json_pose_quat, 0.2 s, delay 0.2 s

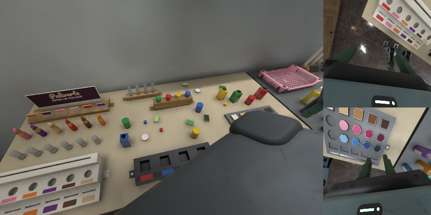R 149 -642 903, 2 0 -100, 19 -98 0, 33. L 335 369 978, 0 0 -100, 0 -100 0, 110. Base. Head -32 50. Camera 196 -41 1257, 55 -34 -77, -53 -85 0
{"right": {"position": [0.149, -0.642, 0.903], "rotation": [0.001, 0.995, 0.097, 0.008], "gripper": 0.033}, "left": {"position": [0.335, 0.369, 0.978], "rotation": [0.000, -1.000, -0.001, 0.000], "gripper": 0.110}, "base": [0.000, 0.000, 0.000], "head": [-0.559, 0.872]}

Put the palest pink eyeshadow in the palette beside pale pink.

{"base": [0.011, 0.022, -0.053]}
